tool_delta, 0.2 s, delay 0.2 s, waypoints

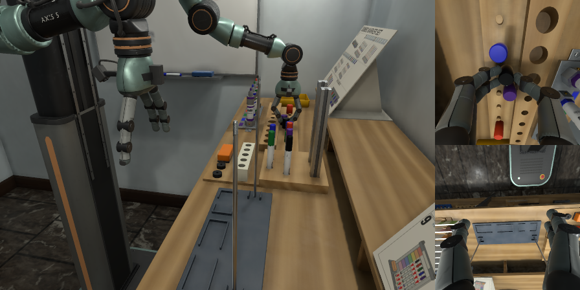R -137 203 492, 0 100 0, 22 0 97, 126, tips 0 -75 146, 12 74 147, -12 74 147. L 249 357 1030, 0 100 0, -97 0 23, 20, tips 0 18 146, 12 -18 147, -12 -19 146. Base. Camera 1201, -1 41 91, 100 2 0

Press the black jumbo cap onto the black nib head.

R500500500500500500500 L500500500500500500484t500492497i500505498m500506499 B500500500
